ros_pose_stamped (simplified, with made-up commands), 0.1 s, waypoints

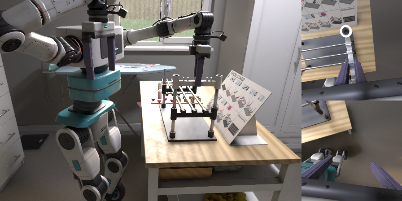R 260 -279 365, 0 0 -100, 0 -100 0, 128. L 561 -6 282, 0 -1 -100, 39 -92 0, 15. Base. Camera 679 -930 553, -31 88 -36, 94 34 2
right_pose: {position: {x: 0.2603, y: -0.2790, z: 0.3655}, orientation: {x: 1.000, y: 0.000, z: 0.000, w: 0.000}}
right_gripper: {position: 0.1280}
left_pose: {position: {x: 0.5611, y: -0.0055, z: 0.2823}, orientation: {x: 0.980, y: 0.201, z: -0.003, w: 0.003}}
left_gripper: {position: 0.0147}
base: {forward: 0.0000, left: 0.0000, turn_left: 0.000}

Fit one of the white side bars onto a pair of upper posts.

right_pose: {position: {x: 0.2593, y: -0.2787, z: 0.3655}, orientation: {x: 1.000, y: 0.000, z: 0.001, w: 0.000}}
left_pose: {position: {x: 0.5611, y: -0.0055, z: 0.2523}, orientation: {x: 0.979, y: 0.205, z: -0.005, w: -0.003}}
left_gripper: {position: 0.0000}
base: {forward: 0.0000, left: 0.0000, turn_left: 0.001}
